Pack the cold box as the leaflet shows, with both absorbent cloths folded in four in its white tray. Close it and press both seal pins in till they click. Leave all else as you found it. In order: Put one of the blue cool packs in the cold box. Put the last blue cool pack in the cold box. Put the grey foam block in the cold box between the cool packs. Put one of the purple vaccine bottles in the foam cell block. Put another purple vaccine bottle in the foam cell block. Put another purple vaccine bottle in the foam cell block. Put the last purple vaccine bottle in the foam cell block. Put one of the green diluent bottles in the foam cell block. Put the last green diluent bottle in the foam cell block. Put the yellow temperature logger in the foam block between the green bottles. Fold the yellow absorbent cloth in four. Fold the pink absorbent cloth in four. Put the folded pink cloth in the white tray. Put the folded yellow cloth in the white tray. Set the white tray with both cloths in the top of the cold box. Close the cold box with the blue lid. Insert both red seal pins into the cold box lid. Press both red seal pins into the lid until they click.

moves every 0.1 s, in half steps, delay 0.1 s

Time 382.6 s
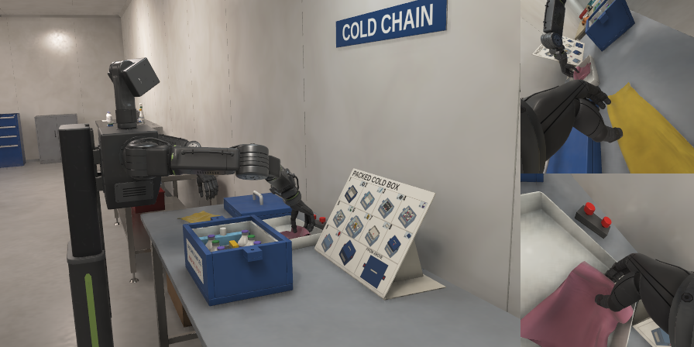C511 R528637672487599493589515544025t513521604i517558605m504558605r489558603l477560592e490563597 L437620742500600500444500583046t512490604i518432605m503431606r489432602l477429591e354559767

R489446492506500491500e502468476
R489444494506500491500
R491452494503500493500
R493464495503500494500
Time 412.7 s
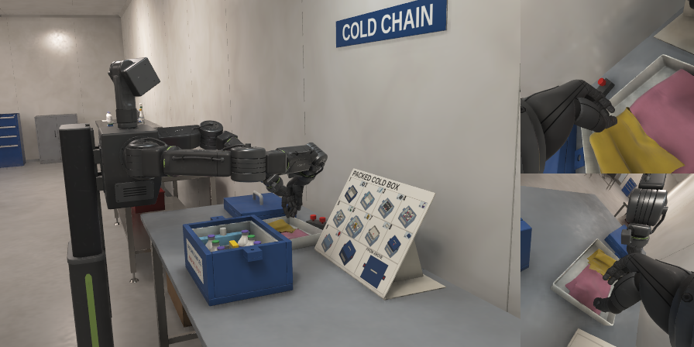C511 R523610650499600500456499590034t513516604i517563605m504563605r490563603l477565592e488560575 L521628690500600500410500456005t513470605i518451605m503451606r489450602l477449592e447556727

hold
R498500500t500504500i500496500m500496500r500497500l500496500 L495498503500504500500t500505500i500495500m500495500r500495500l500495500
R498504500t500506500i500498500m500499500 L491496504500510500500
R500508502t500502500m500499500l500499500 L486492510500522500500
R500512502t500503500i500498500m500499500l500499500 L481490515500532500500
R501514504t501510498i500494499m500496499 L476488520498540500500t500501500
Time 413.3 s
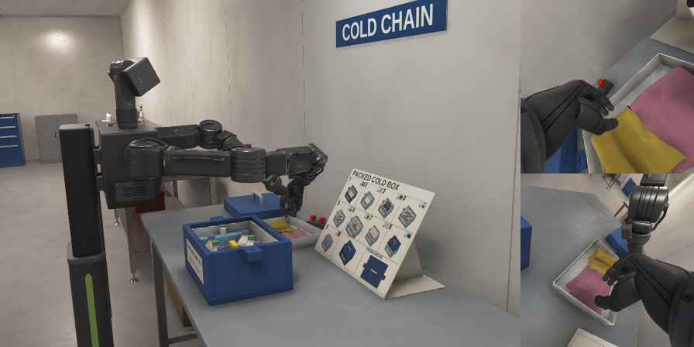C511 R524611650499600500456499590028t513520604i517561605m504561605r490560602l477562592e488560575 L520628691500600501407500463015t513474605i518447605m503447606r489446602l477444592e446555729

R501516504t500501500i500499500m499500500 L474486521498544500500
R501518504t501508498i500496499m500498499 L474486521498544500500e466484549
R502518502t499495501i500502501m500500501 L474486521500544500500e468480543
R502518500 L474486520500544500500
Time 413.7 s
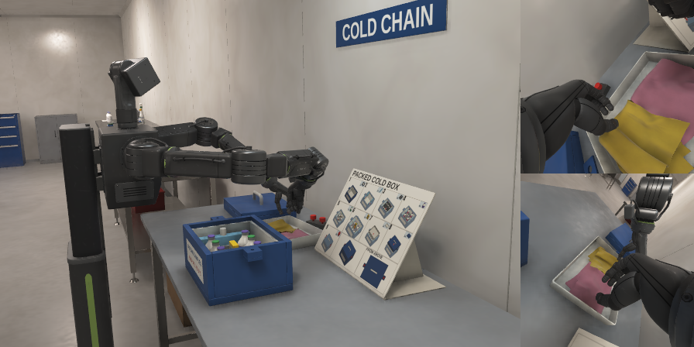C511 R524614650499600500456499590019t513526603i517557605m503558604r490560602l477561592e488563576 L516626695500600500401500489015t513475605i518446605m503446606r489446602l477444592e439552739

R502518500 L474484520500546500500
R502518502 L474486520500546500500
R502518502 L474486521500546500500
R502518502t500503499i500497499m500499499r500497500l500497500 L474488520500546500500t500503500i500497500m500497500r500497500l500497500
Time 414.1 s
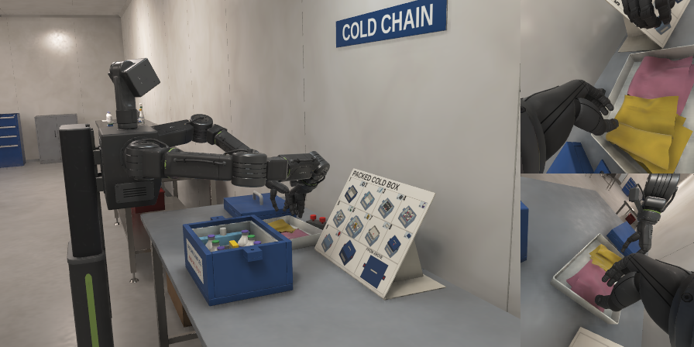C511 R525617651499600500456499590025t512521604i517559606m503559605r490560602l477561592e488564577 L512623698500600501401500513016t513475605i518446605m503446606r489446602l477444592e435550744

R502518502t501508498i500495499m500497499 L474492520498544502500
R502518502t500503500i500497500m500499500 L476496520498544502500t500503500
R502516500t501508498i500496499m500498499e502502513 L476502518500544500500e480504519
R502516500t500496501i500502500m500500501 L478508518500546500500
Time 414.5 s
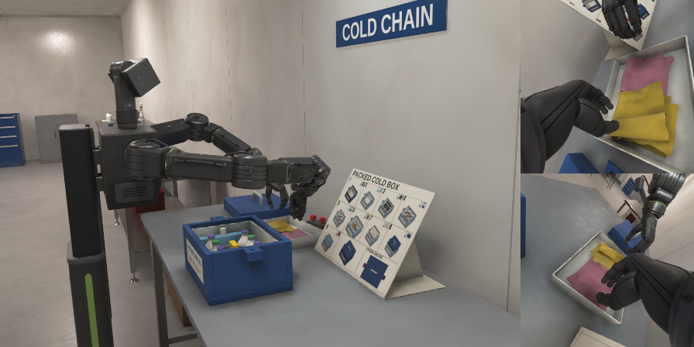C511 R526621651499600500456499590017t513526604i517555605m504557605r490557602l476558592e488566578 L508623701500600500409500541021t513478605i518444605m503444606r489443602l477441592e430549750

R502516502 L477510516500546500500
R500516502 L477512516500546500500
R500516502 L476512518500546500500
R500516500 L478512518500546500500
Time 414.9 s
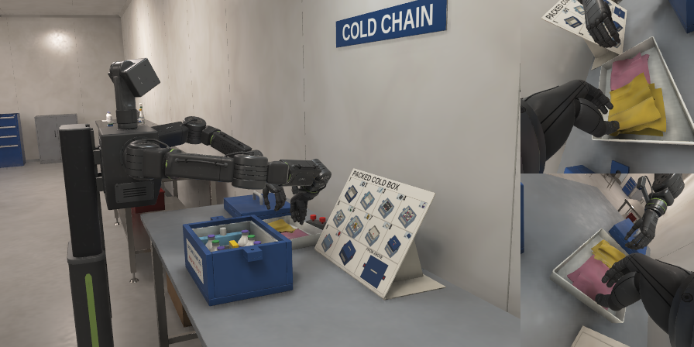C511 R526623651499600500456499590021t513523604i517557605m503557606r490557602l476558592e488566579 L505624704500600500420499560022t513478605i518444605m503444606r489443602l477441592e427553752

R500516500 L478512518498546500500
R500516500 L477512516498546498500
R500516500 L477512516498546498500
R500514500 L479510514500542500500e500526498
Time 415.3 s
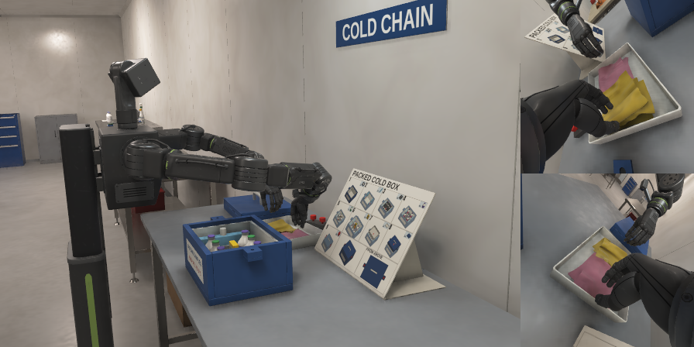C511 R527626651499600500456499590022t513522604i517557605m503557606r490557602l476558592e488568580 L501627707500600500439500579022t513478605i518443605m503444606r489443602l477441592e424560755

R500512500 L484508511500534500500
R500508500 L488504508500524500500
hold
hold
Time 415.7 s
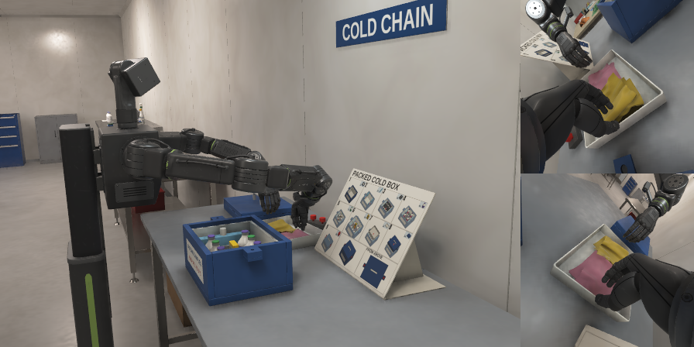C511 R527628652499600500456499590022t513522604i517557605m503557606r490557602l476558592e488569581 L499628709500600499455500589022t513478605i518443605m503444606r489443602l477441592e424564755

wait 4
R496498499
hold
hold
hold
R498504500t500501500i500501500m500499499r500498500l500498500 L498506500t500496499i500502499m500501499r500502500l500502500
R498512500t500507499i500498500m500497499 L498512502t501491498i500504499m500503499
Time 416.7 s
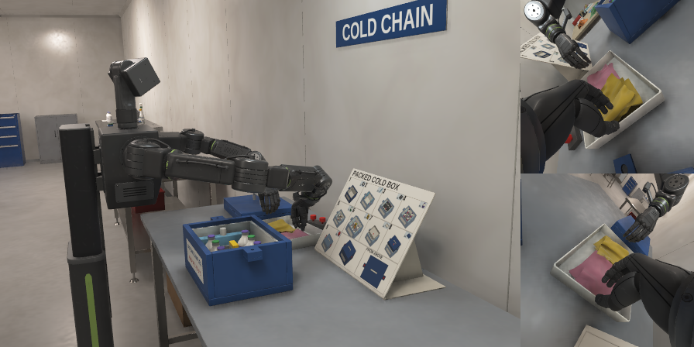C511 R527628652499600500456499590022t513522604i517557605m503557606r490557602l476558592e488569581 L499628709500600500456500590022t513478605i518444605m503444606r489443602l477441592e424564755

R498524498t500502500i500499500m500498499 L495524503t500496500i500501500m500501500
R501532496t500505499i500498500 L495532505t501491498i500504499m500503499
R501534496t501513496i500494498m500496499 L495536503t501486495i499508498m500504499
R499534496t500501500i501500500m500501500 L497534504t500504501i500499501m500500501
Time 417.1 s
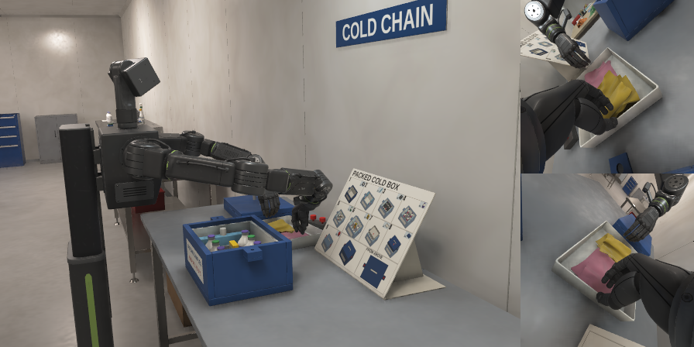C511 R527633651499600500456499590013t513529603i517554605m504554605r490555602l476557592e488572582 L499633710500600499456500590007t514467602i518449604m503447604r489445602l476443592e424567755

R498530498t500506498i500497499m500498499 L498530502t499509502m500498501
R498526500t499491503i500502502m500502501 L498526502
R498522500i500501501 L498520500i500498500
R498514500 L498516500
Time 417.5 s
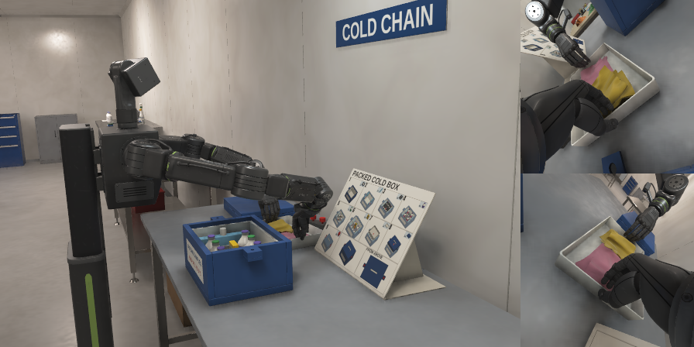C511 R528638651499600500456499590011t513529603i518554605m504554605r490555602l476557592e488574583 L499638710500600499456500590017t513475604i518445606m503445605r489445602l476443592e424570754

R498508500
Rt500499500
hold
hold
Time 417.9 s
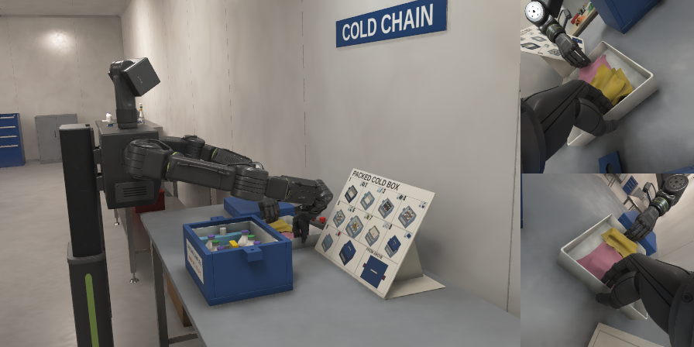C511 R528639651499600500456499590017t512524605i518554605m503554605r490555602l476557592e488575584 L499639710500600500456500590018t512476604i518445605m503445605r489445602l476443592e424571754

Rt500504500i500497500m500497500r500496500l501496500 Lt500498500i500502500m500503500r500503500l500503500
Rt500506500i500495500m500495500r500494500l501494500 Lt500495500i500505500m500505500r500505500l500505500
Rt500506500m500495500l500494500 Lm500505500r500505500l500505500
Rt500506500i500495500m500495500r500494500l500494500 Lt500496500i500505500m500505500r500505500l501505500
Rt500506500i500495500m500495500r500494500l500494500 Lt500496500i500505500m500505500r500505500l501505500
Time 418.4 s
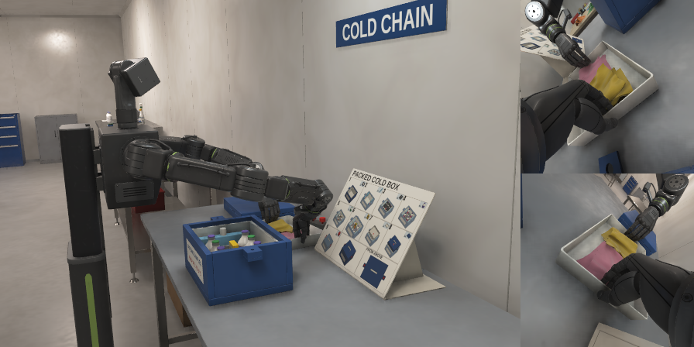C511 R528639651499600500456499590007t512530605i518550605m504550605r490549602l477551592e488575584 L499639710500600500456500590009t513472604i518450605m503450605r489449602l476448592e424571754

Rt500505500i500495500m500495500r500494500l500494500 Lt500496500i500505500m500505500r500505500l500505500
Rt500505500i500494500m500495500 Lt500496500i500505500m500505500r500506500l500505500
Rt501506498i500497499m500499499r500497499l500496499 Lt500496500i500501500m500500499r501506500l500505500
Rt502516493i499493497m500497498r501496498l501498499 Lt500496500m500500499r501500499l500503500
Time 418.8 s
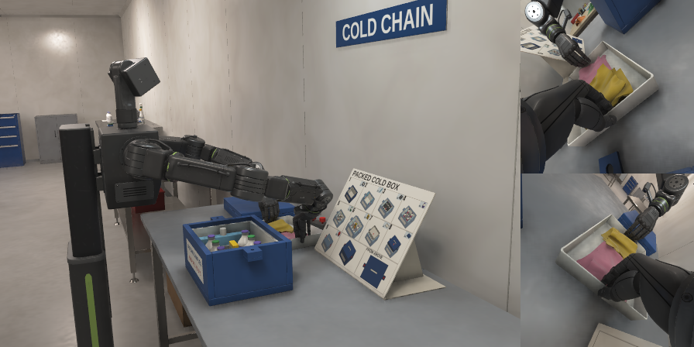C511 R528639651499600500455499590000t512533606i518545606m503546606r489545603l476545592e488575584 L499639710500600500456500590001t513468604i518454606m503454606r489455603l477454592e424571754

Rt503526487i499489494m500495496r501494497l501498499 Lt500499500i500503499m500502499r501503499l500503500
Rt504528485i499487493m500493496 Lt501490496i499508497m500506498r500504498l501501500
Rt503527487 Lt502481491i499513495m500508497r500504498l501502499
Rm501493497 Lt503475487i499515493m501509496r501505498l501503499
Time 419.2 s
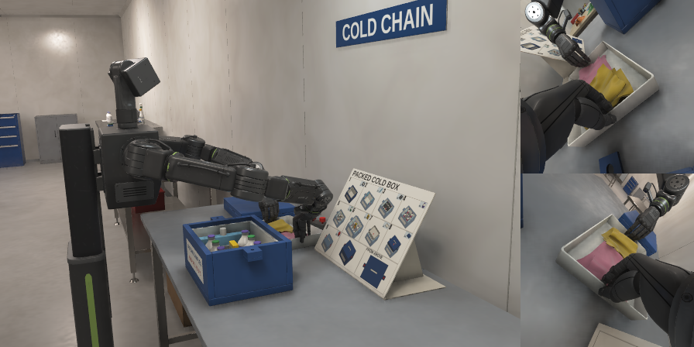C511 R528639651499600500455499589000t513535604i520545605m503545605r489545603l477545592e488575584 L499639710500600500456500590000t513467604i517455605m503455605r489455603l477455592e424571754

Ri496487494
Ll501502499
hold
Ll501502499
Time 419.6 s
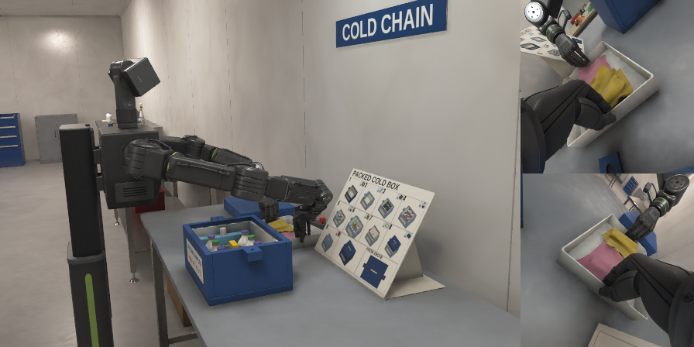C511 R528639651500600500455500589000t512535605i516545605m504545605r489545603l476545592e488575584 L499639710500600500456500590000t513466604i515456605m504455605r490455603l477456592e424571754

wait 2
R498494498 L498496500
R498490498 L498492500
R498482498 L498484500
R498476498 L496476501
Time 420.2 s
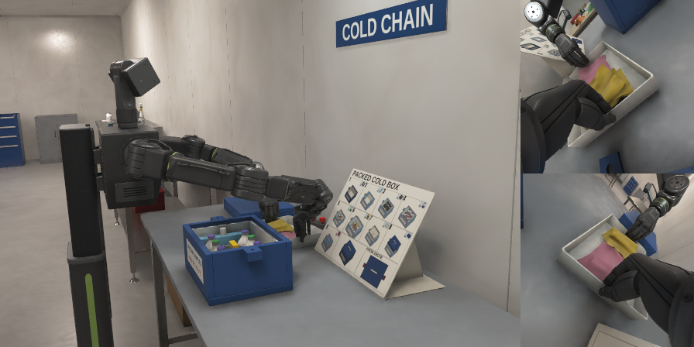C511 R528639651499600500455500589000t512535605i515545605m504545605r489545603l476545592e488575584 L499638710500600500456500590000t513466604i515456605m504455605r490455603l476456592e424571754

R496466497 L496466501e501476504
R496456497e503474493 L496458499e499472506
R496448497 L496450499
R496446497 L494446499
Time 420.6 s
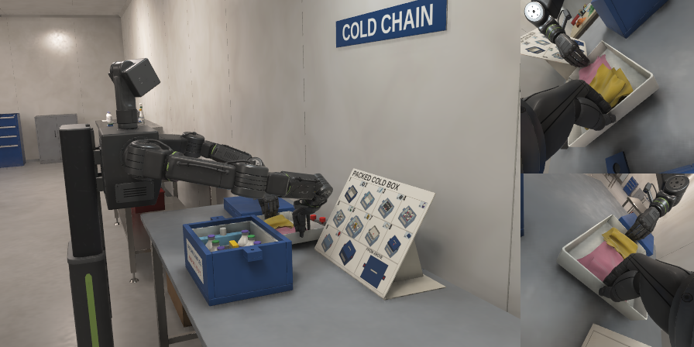C511 R527634651500600500455500589000t512535605i515545605m504545605r489545603l476545592e488573582 L499633710500600500456500590000t513466604i515456605m504455605r490455603l476456592e424568755

R493444497 L492444499
R489444494 L488444498
R478444490500504500500 L481444494500500500500
R466444485 L471444491500502500500
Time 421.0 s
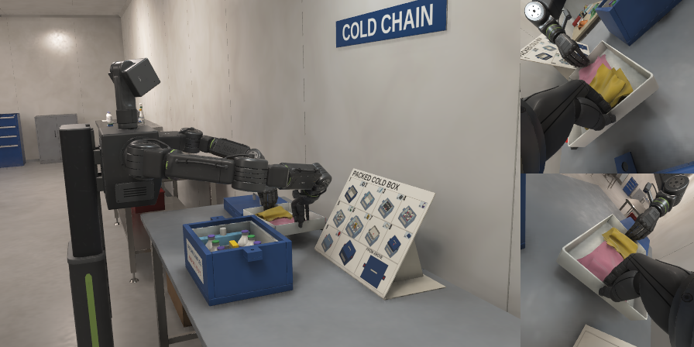C511 R526625651500600500455500589000t512535605i515545605m504545605r489545603l476545592e488568580 L498625709500600500456500590000t513466604i515456605m504455605r490455603l476456592e422563756

R458444484500506500500 L465444489
R457442482 L461444489500504500500
R455442481500506500500e488466455 L463444489e481470513
R455442481 L463444489500504500500e482468511
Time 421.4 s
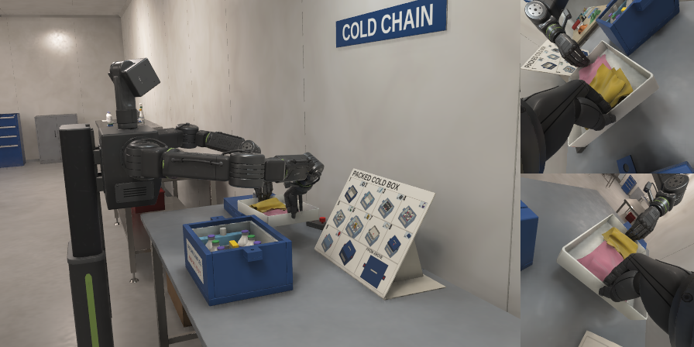C511 R520616648500600500457500590000t512535605i515545605m504546605r489545603l476545592e487564572 L493616707500600500458500591000t513466604i515456605m504455605r490455603l476456592e419559759

R455444481500506500500 L462444487
R453446481 L460446486500504500500
R451452481500506500500 L458452486
R447460480500506502500 L456460486500504502500
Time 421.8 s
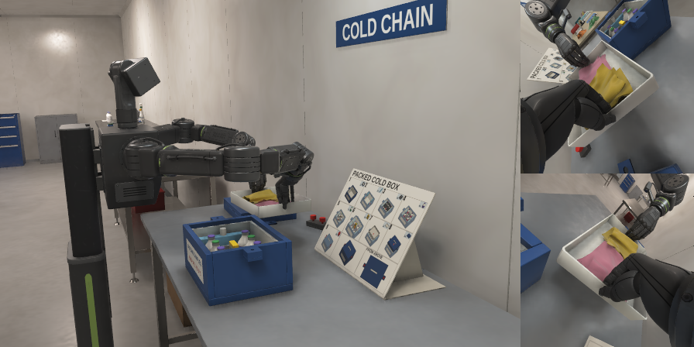C511 R513607646501600500459500591000t512535605i515545605m504546605r489545603l476545592e484558565 L487607705501600500460500592000t513466604i515456605m504455605r490455603l476456592e415554761

R445468479500506502500 L452468485i501514494m500509495r500504498
R439474476500506502500 L448474484500504502500
R432476471 L445476479
R429476468500506502500 L441474477500504500500i500513495r500502499e474484509
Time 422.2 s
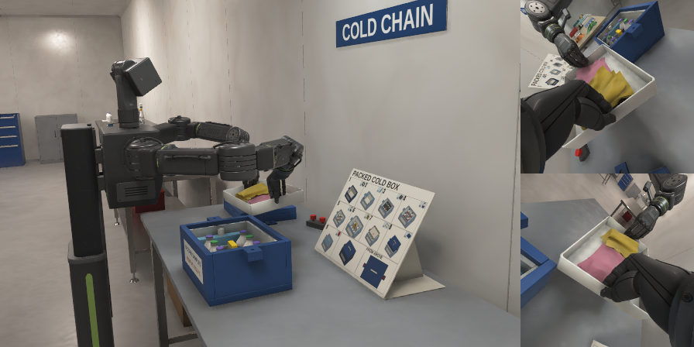C511 R506602644501600500462500592000t508535604i514545605m504546605r489546603l475546592e481556558 L480602704500600500462500593000t513466604i517456605m504456605r489456602l477457591e410551763

R429480468e474490463 L443476477500504500500
R430482471499504504500t512526487i502486494 L445478479500504502500i499515493m500507497r501503499
R438488472499504504500t511527487r501494497 L454480483
R450492476 L464484485500502502500
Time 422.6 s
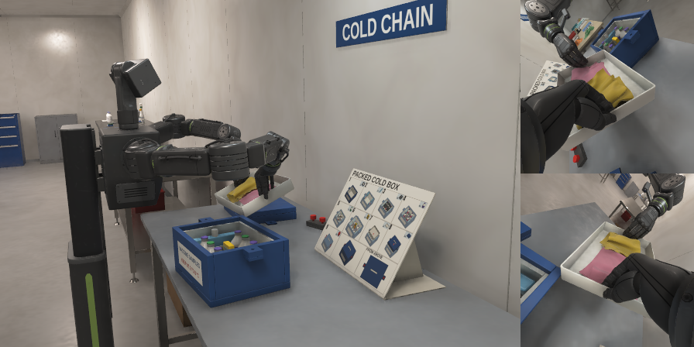C511 R496598640502600501464500593000t504535603i514545605m504546605r489546603l475547592e476554551 L471599700501600500465500593000t513466604i517456606m505456605r489457602l477458591e405549765

R463498481 L476490489
hold
L493496495
hold
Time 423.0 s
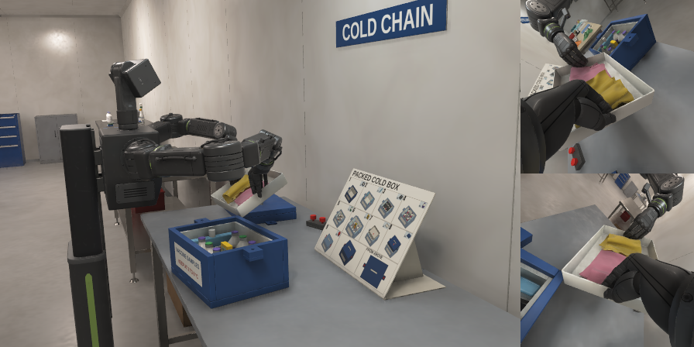C511 R492596638502600501465500594000t502536603i514545605m504546605r489547603l476547593e474553548 L468597699501600500465500594000t513466604i515456605m505456605r490457602l477458591e403548766

hold
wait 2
R493504493 L500496500
R497502495 L506494503
R504500503 L511492508
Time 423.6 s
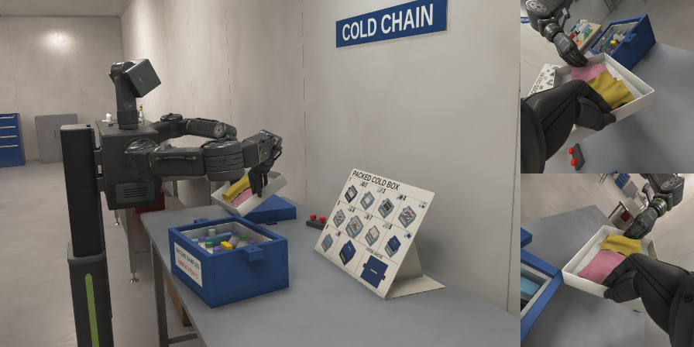C511 R492596638501600501465500594000t502536603i514545605m504546605r489547603l476547593e474553548 L468597699500600500465500594000t513466604i515456605m505456605r490457602l477458591e403548766

R511496508 L516490513
R515492515 L519486518
R519484518 L521484520
R519476518500502500500 L519476520
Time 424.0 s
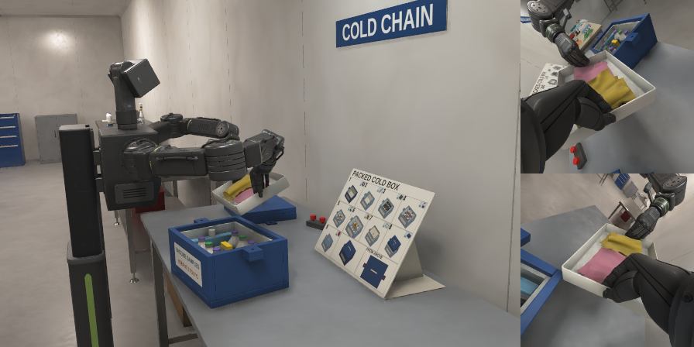C511 R493596639500600500465500593000t504535604i515545605m504546605r489546603l476546592e475553550 L471596700500600500466500594000t513466604i515456605m505456605r490456602l477457592e404549765

R516466513 L515466517
R510458512 L512458514
R506454509 L506454513e503480496
R504458509 L504460511
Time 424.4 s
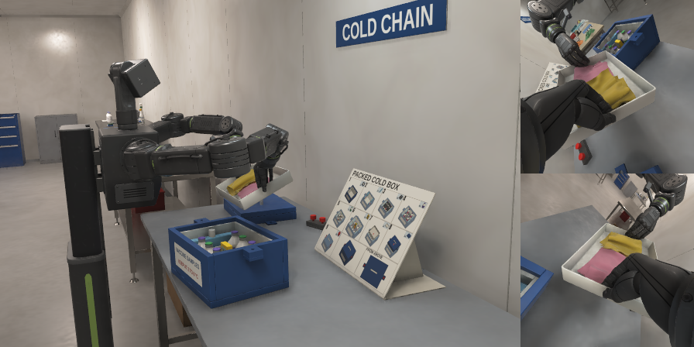C511 R496592642500600500465500594000t504535604i515545605m504546605r489546603l476546592e478552553 L474591703500600500466500594000t513466604i515456605m505456605r490456602l477457592e405548765

R505466507 L502468509
L501480506
R500490500
hold
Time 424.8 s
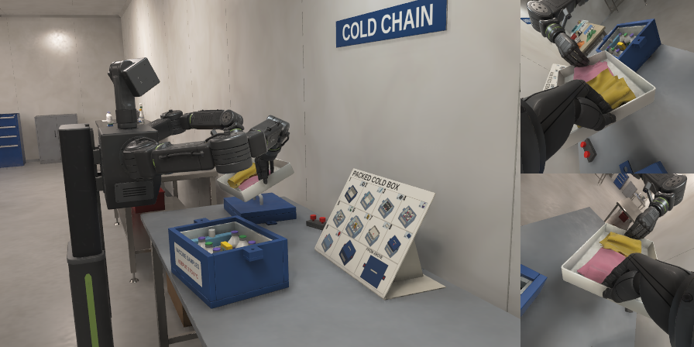C511 R497586644500600500465500594000t504535604i515545605m504546605r489546603l476546592e479549555 L475586705500600500466500594000t513466604i515456605m505456605r490456602l477457592e405545765

hold
hold
R496498497499502504500 L498498502499500504500
R494500499496502509500 L496500501496500509500
R492502499492502519500 L493502503494502519500
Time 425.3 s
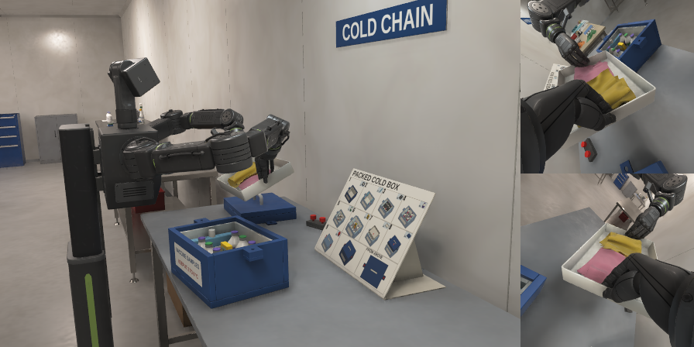C511 R497586644499600500465500594000t504535604i515545605m504546605r489546603l476546592e479549555 L475586705500600500466500594000t513466604i515456605m505456605r490456602l477457592e405545765

R488504498491502527500 L493506503491502527500
R486506497488504532500 L491506502490502533500
R484506497487504534500 L491508502487502536500
R484506497487504534500 L489508502487502536500
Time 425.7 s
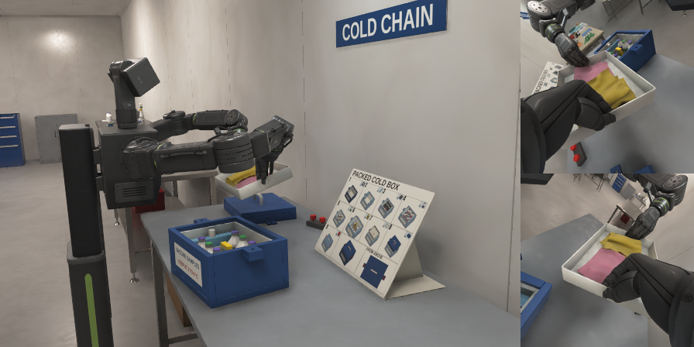C511 R495586644486599495466500594000t504535604i515545605m504546605r489546603l476546592e480550558 L474586705486599495467500594000t513466604i515456605m505456605r490456602l477457592e408546763

R484508499487504534500e512504523 L489508502487502534500
R486506497491504529500 L491506502491502529500
R490504498492502521500 L493504503494502521500
R492500499495502513500 L494502501497500514500
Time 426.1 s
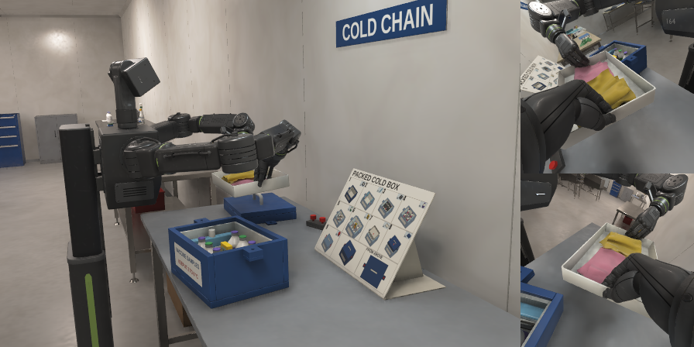C511 R492588643466593489468500595000t504535604i515545605m504546605r489546603l476546592e482551562 L472588705466593488469501595000t512466604i515456605m505456605r490456602l477457592e413549761

hold
hold
hold
hold
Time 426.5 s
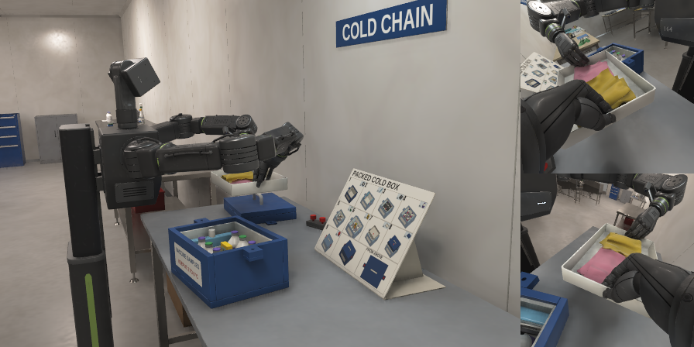C511 R492588643461591487468500595000t504535604i515545605m504546605r489546603l476546592e483551562 L471588705462592488469500595000t512466604i515456605m505456605r490456602l477457592e414549761

hold
B498496501
B494488503
B489479505
B484471507
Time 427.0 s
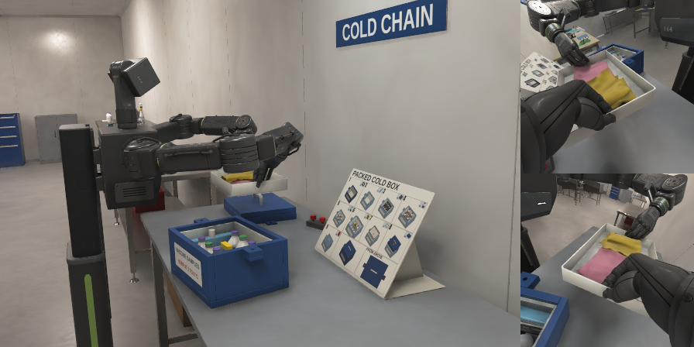C511 R491588643461591487468500595000t504535604i515545605m504546605r489546603l476546592e483551560 L471588704462591487469500595000t512466604i515456605m505456605r490456602l477457592e413549759

R498498487 B480463509
B476456511
B473451512
B471446513
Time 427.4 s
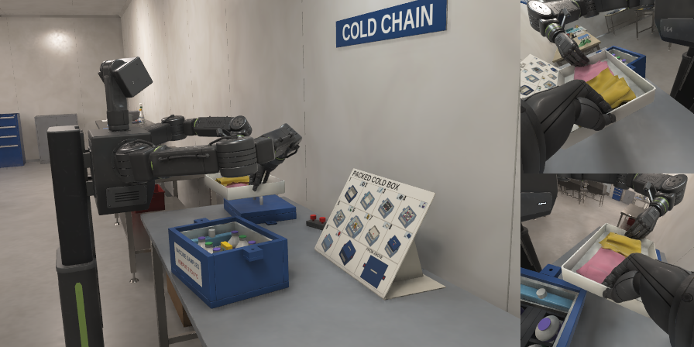C511 R489588627462591486466500594000t504535604i515545605m504546605r489546603l476546592e482551546 L466588689462592486466500594000t512466604i515456605m505456605r490456602l477457592e408549743

L498498500 B470442514
Le505494497 B468440515
B467439515
B467439515
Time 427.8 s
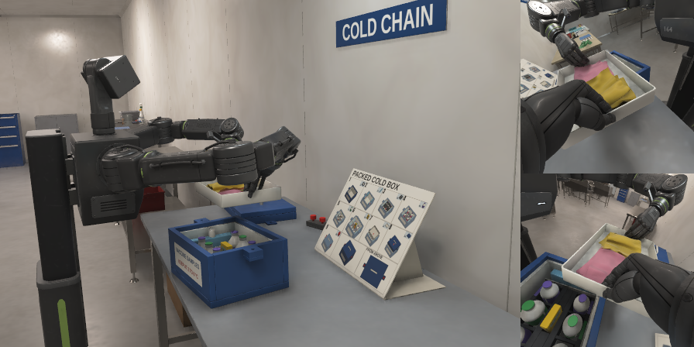C511 R486588605462591485462500592000t504535604i515545605m504546605r489546603l476546592e482551523 L461588665463592485462500593000t512466604i515456605m505456605r490456602l477457592e400549716

B469440514
B470443514
B472447513
B474453512
